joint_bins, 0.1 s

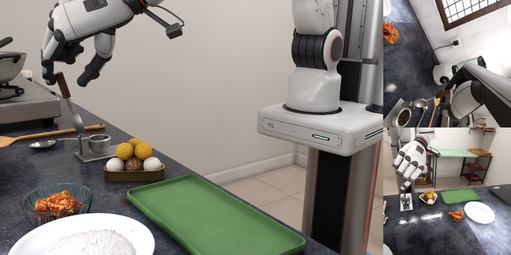R joints -1 21 94 -79 46 36, 754 -143 177, 3 -58 -81, 97 -18 16, 23, tips 21 36 176, 22 98 178, 9 62 105, -14 57 94, -31 56 84. Torso joints 459. Camera 1132 618 309, -66 -70 -28, -73 69 0

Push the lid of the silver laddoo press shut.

126 123 137 118 133 148 42 128 128 128 128 128 128 128 128 128 128 128 128 128 128 128 128
